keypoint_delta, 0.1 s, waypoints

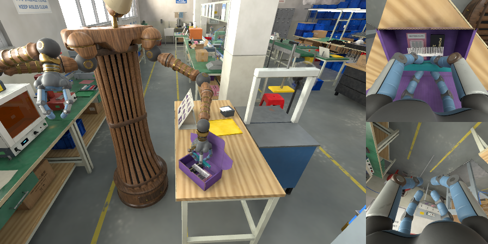R -545 388 660, 8 87 -49, 98 -17 -13, 37, tips 0 -28 179, 28 -1 179, 0 28 178, -28 0 179. L 122 884 888, -1 100 0, -100 -1 8, 33, tips 0 25 179, 27 1 178, -1 -28 178, -29 -1 178. Base. Camera 1019, 0 54 84, 100 0 0

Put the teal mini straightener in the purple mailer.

R500500499496501502505499500i500500500m500500500r500500500 L500504500515499499485499501t498489494i489491494m509517491r518510491 B500500500
